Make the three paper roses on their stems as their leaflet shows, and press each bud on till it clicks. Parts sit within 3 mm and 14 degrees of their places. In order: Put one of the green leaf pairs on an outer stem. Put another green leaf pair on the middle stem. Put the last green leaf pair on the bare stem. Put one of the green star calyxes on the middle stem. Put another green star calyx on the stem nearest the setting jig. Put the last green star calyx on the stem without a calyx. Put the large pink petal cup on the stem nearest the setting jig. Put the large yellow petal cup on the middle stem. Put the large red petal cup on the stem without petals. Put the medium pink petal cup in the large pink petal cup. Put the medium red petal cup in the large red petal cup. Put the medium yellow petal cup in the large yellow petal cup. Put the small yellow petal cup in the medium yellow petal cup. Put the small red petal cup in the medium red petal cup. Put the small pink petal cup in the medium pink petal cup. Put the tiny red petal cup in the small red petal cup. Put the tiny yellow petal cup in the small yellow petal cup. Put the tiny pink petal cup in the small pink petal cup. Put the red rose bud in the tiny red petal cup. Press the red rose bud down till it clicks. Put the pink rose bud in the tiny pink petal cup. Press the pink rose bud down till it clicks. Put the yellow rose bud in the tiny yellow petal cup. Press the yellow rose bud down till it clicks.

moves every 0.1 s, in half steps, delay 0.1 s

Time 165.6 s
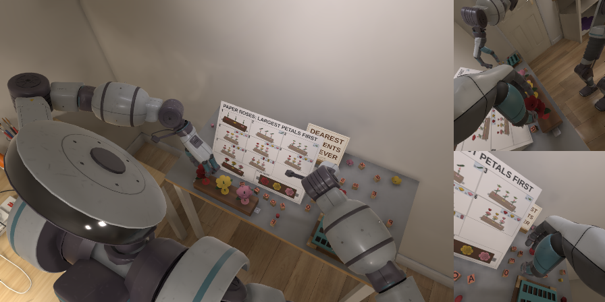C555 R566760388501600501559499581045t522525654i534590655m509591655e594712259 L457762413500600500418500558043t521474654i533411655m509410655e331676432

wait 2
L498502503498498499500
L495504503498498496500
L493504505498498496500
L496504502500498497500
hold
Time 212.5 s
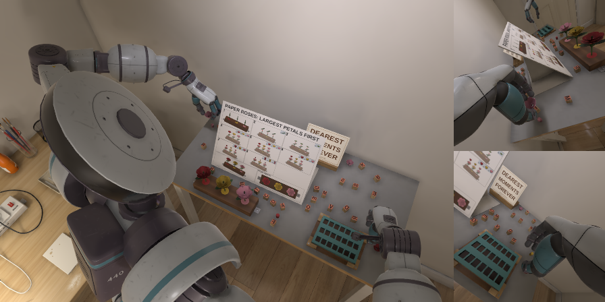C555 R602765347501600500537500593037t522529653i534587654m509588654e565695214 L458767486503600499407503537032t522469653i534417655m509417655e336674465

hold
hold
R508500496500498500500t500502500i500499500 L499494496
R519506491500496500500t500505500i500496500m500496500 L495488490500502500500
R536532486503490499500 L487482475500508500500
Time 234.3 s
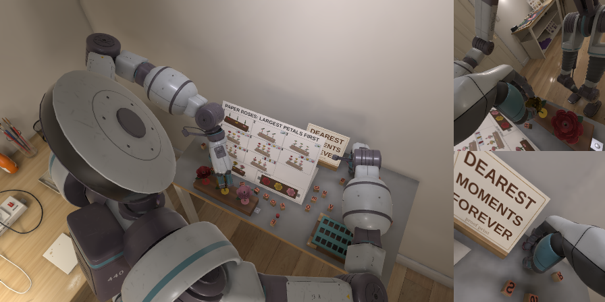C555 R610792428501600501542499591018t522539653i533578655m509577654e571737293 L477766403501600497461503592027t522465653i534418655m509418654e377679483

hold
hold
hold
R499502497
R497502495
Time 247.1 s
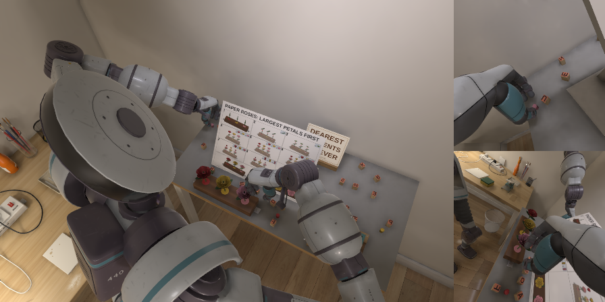C555 R515764383499600502418498558027t521535653i533582654m509582654e575728265 L459786493500600500453500412027t522465653i534418655m509418654e346676471

R562588471499490497500
R536580484499494497500
R514560494499496497500e493510496
R504534499
R500520500
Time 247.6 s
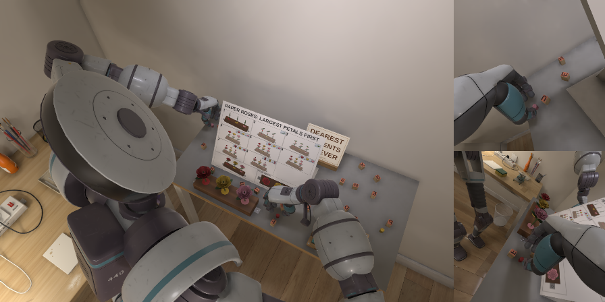C555 R529783376500600500414500551027t521535653i533582654m509582654e572728256 L459786493500600500453500412027t522465653i534418655m509418654e346676471

R498512499
hold
hold
hold
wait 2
R500510500t500503500i500497500m500497500
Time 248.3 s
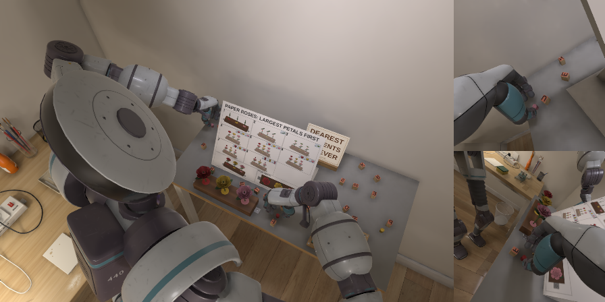C555 R529785376501600500414501551027t521535653i533582654m509582654e572729256 L459786493500600500453500412027t522465653i534418655m509418654e346676471

R500522500t500501500i501500500m500499500
R500528500i501500500
R500526500t500501500i500498500m500498500
R500522500t500501500i499499500m500499500
R501518498
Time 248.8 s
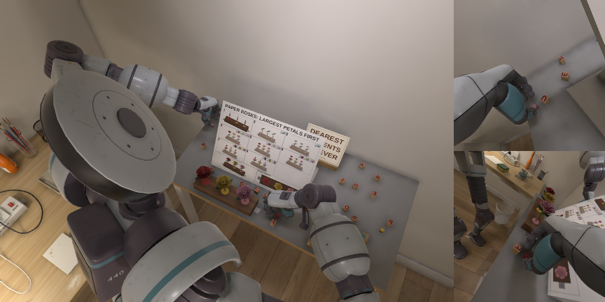C555 R529791376501600500414500551023t521536653i534580655m509580654e571731256 L459786493500600500453500412027t522465653i534418655m509418654e346676471

Rt500502500i500498500m500499500
Rt500501500i500499500m500499500
R500500500
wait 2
Rt500502500i500497500m500497500
Rt500504500i500495500m500495500
hold
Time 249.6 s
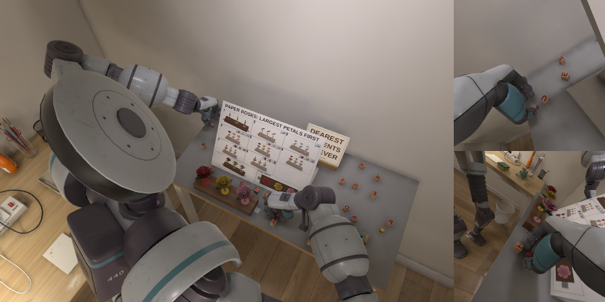C555 R529793376501600500414501551019t522538653i533578655m509578654e570732256 L459786493500600500453500412027t522465653i534418655m509418654e346676471

Rt500504500i500495500m500495500
Rt500504500i500495500m500495500
Ri500495500m500495500
Rt500504500i500495500m500495500
Rt499499500i500495500m500501500
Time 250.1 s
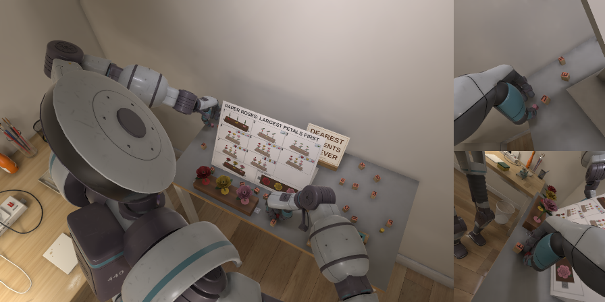C555 R529793376501600500414501551006t522543653i533570655m509570655e570732256 L459786493500600500453500412027t522465653i534418655m509418654e346676471

Rt500502499i500499499m500499499
Rt500506498i499499499m500497498
Rt501508498m500496498
hold
Ri500498499
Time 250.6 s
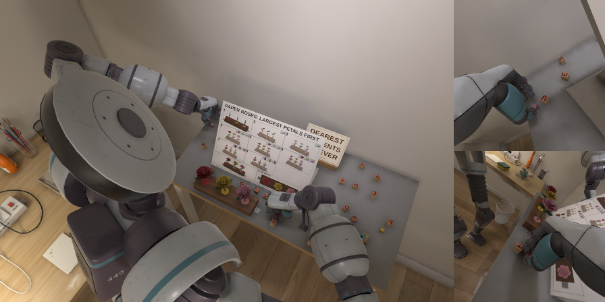C555 R529793376501600500414501551004t522544653i533568654m509570654e570732256 L459786493500600500453500412027t522465653i534418655m509418654e346676471

Rt500505499i500497499m499496499
hold
hold
R500492500
R500482500
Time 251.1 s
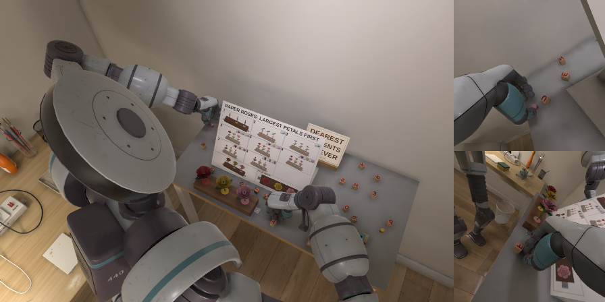C555 R529793376501600500414501551003t522545653i534567654m509569655e570732256 L459786493500600500453500412027t522465653i534418655m509418654e346676471

R499464502
R496448501
R482422503500502500500
R463404503
R437402507500502500500e519478527
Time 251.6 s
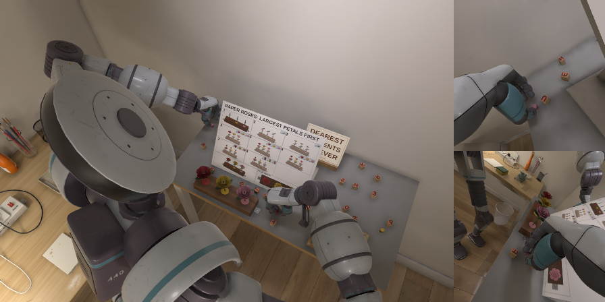C555 R528781376501600501414501552003t522545653i534567654m509569655e572729256 L459786493500600500453500412027t522465653i534418655m509418654e346676471

R415410511499504502500t500507498m500496498
R395428515497504501500
R384444522499504502500t500508497i499497499m500495497
R376462534499506502500m500495498
R375474542500506500500t500509498i499496499
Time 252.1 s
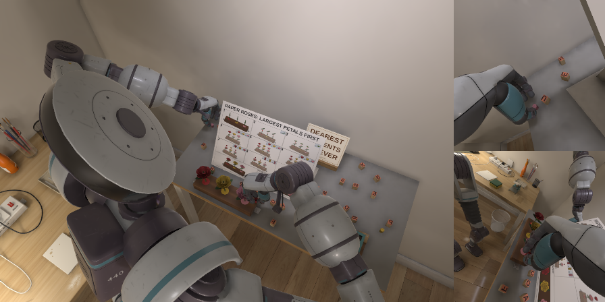C555 R505761379501600500416501555003t522545653i534567654m509569654e575728269 L459786493500600500453500412027t522465653i534418655m509418654e346676471

R378486556500504500500t500509498
R384492568502504501500
R393498581501504503500
R401504588502504501500
R414508588502504501500
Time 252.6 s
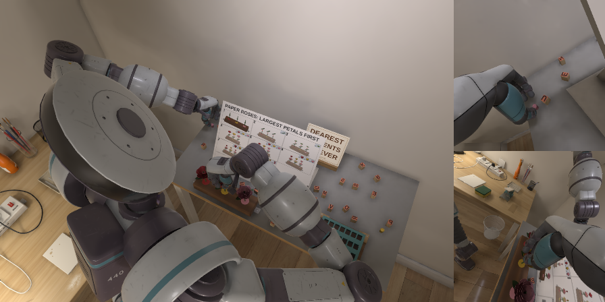C555 R475757395501600500419501559002t522545653i533567655m509569655e568739302 L459786493500600500453500412027t522465653i534418655m509418654e346676471

R428510582
R450514560502502501500
R472514537
R491514516
R499512504
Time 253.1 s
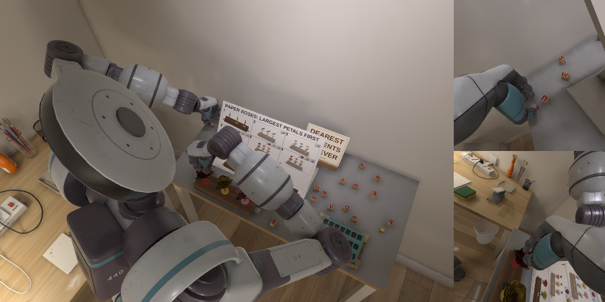C555 R458760412501600500420501560002t522545653i533567655m509569655e556744326 L459787493500600500453500412027t522465653i534418655m509418654e346676471

Rt499505498i500498499
hold
R502500501t499506498
hold
hold
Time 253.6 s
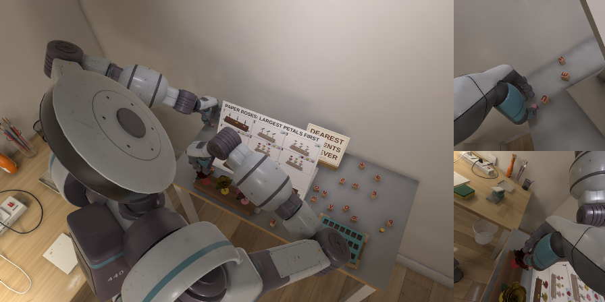C555 R458761413501600500420500560003t522545653i534567654m509569655e556745325 L459786493500600500453500412027t522465653i534418655m509418654e346676471

hold
R500504500
R500508500
R500510500
R500508500t500507498
R500508500
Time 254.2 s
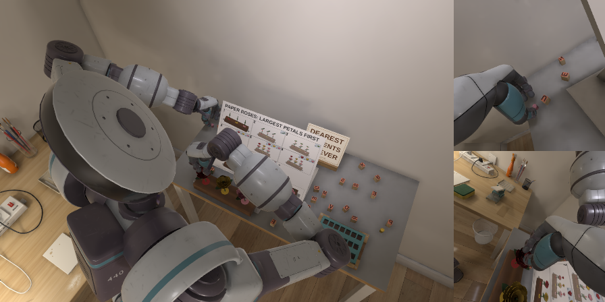C555 R458762413501600501420500560003t522545653i534567654m509569655e556746324 L459786493500600500453500412027t522465653i534418655m509418654e346676471

R500506500t500508498
R500504500
hold
hold
hold
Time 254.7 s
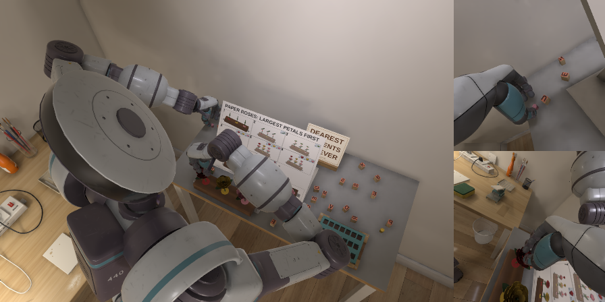C555 R458764413501600501420500560002t522545653i534567654m509569655e556746324 L459786493500600500453500412027t522465653i534418655m509418654e346676471

Rt500504499i500499500m500497499
Rt500499500i500499500m500499500
Ri500501500m500501500
hold
Rt500500499i500502500m500501500
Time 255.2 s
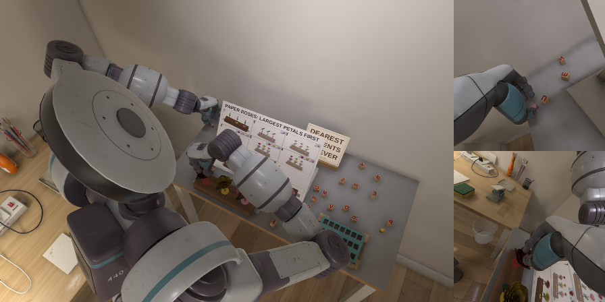C555 R458764413501600501420500560005t522543653i534567655m509570655e556746324 L459786493500600500453500412027t522465653i534418655m509418654e346676471

Rt500499500i500502500m500502500
Rt500495500i500505500m500505500
Rt500496500i500505499m500505499
Rt500498500i500505500
Rt499501500
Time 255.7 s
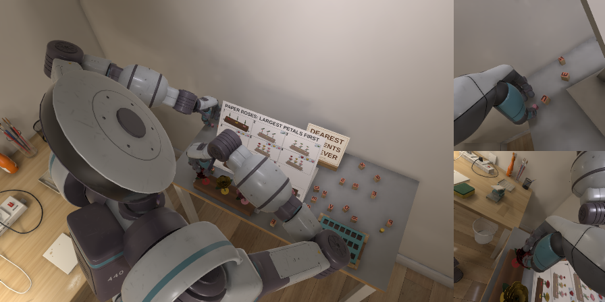C555 R458764413501600501420500560013t522540653i534572654m509574655e556746324 L459786493500600500453500412027t522465653i534418655m509418654e346676471

R500498500
R500496500
R499492502
R499488502
R496486505
